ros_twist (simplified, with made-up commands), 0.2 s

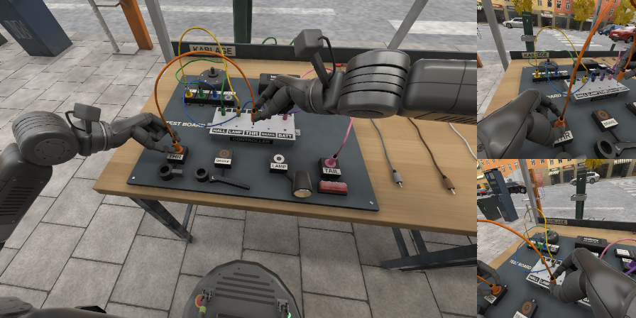R 478 17 131, -6 66 -75, 100 9 0, 1, tips 14 36 124, 16 59 126, 6 44 65, -10 43 58, -22 41 53. L 425 222 58, 5 -65 -76, -100 -4 -4, 8, tips 14 -31 124, 20 -64 127, 6 -44 65, -10 -42 57, -22 -41 52. Base. Camera 149 11 418, 57 9 -82, 12 -99 -2

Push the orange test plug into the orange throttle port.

right_twist: {linear: {x: 0.000, y: 0.000, z: 0.000}, angular: {x: 0.00, y: 0.00, z: 0.00}}
right_gripper: {position: 0.000}
right_thumb: {thumb_x: 0.000, thumb_y: 0.000, thumb_z: 0.000}
right_index: {index_x: 0.000, index_y: 0.000, index_z: 0.000}
right_middle: {middle_x: 0.000, middle_y: 0.000, middle_z: 0.000}
right_ring: {ring_x: 0.000, ring_y: 0.000, ring_z: 0.000}
right_little: {little_x: 0.000, little_y: 0.000, little_z: 0.000}
left_twist: {linear: {x: 0.001, y: -0.006, z: 0.004}, angular: {x: 0.39, y: 0.01, z: -0.02}}
left_gripper: {position: 0.009}
left_thumb: {thumb_x: 0.001, thumb_y: 0.013, thumb_z: 0.000}
left_index: {index_x: -0.005, index_y: -0.004, index_z: -0.002}
left_middle: {middle_x: 0.000, middle_y: 0.003, middle_z: 0.016}
left_ring: {ring_x: 0.000, ring_y: 0.001, ring_z: 0.018}
left_little: {little_x: 0.002, little_y: 0.003, little_z: 0.008}
cmd_vel: {linear: {x: 0.000, y: 0.000}, angular: {z: 0.00}}
